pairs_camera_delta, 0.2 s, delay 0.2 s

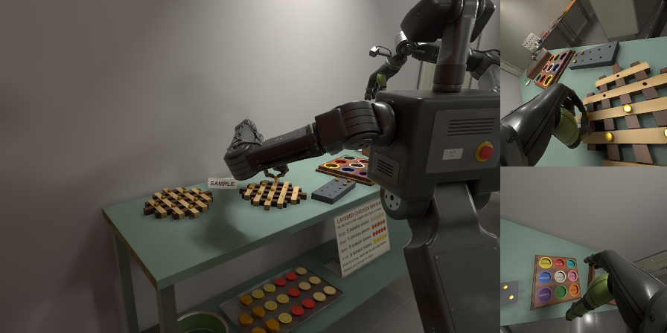R 476 -255 1245, 0 95 33, -22 -32 92, 96, tips 15 -12 123, 21 106 124, 4 106 125, -13 107 122, -28 104 102. L 99 45 1264, 4 94 34, -99 8 -10, 2, tips 18 -34 107, 18 -57 108, 6 -45 63, -10 -43 56, -22 -42 51. Base. Camera 484, 0 -95 -32

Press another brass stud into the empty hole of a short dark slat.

R: position x=+0 y=+0 z=+0 rotation rx=+0.0 ry=+0.0 rz=+0.1 thumb thumb_x=+0 thumb_y=+0 thumb_z=+0 | L: position x=+0 y=+5 z=+2 rotation rx=-0.1 ry=+0.0 rz=+0.1 grip=-2 thumb thumb_x=+2 thumb_y=-19 thumb_z=-11 index index_x=+4 index_y=+19 index_z=-13 middle middle_x=+0 middle_y=+0 middle_z=-1 ring ring_x=+0 ring_y=+0 ring_z=+0 little little_x=+1 little_y=+1 little_z=+1 | base forward=+0 left=+0 turn_left=+0.0
